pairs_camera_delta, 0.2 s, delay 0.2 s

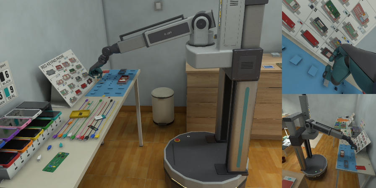R -328 -111 1730, 7 91 41, -98 -2 19, 2, tips 18 33 104, 19 63 104, 7 36 87, -9 31 78, -18 32 70. Base. Camera 1405, -7 -91 -40

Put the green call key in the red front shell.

position x=+2 y=+10 z=-22 rotation rx=+0.4 ry=+5.7 rz=+2.5 grip=+3 thumb thumb_x=+0 thumb_y=-2 thumb_z=+0 index index_x=-1 index_y=+2 index_z=+1 middle middle_x=+0 middle_y=+0 middle_z=+0 ring ring_x=+0 ring_y=+0 ring_z=-1 little little_x=+0 little_y=+0 little_z=+1 | base forward=+0 left=+0 turn_left=+0.0
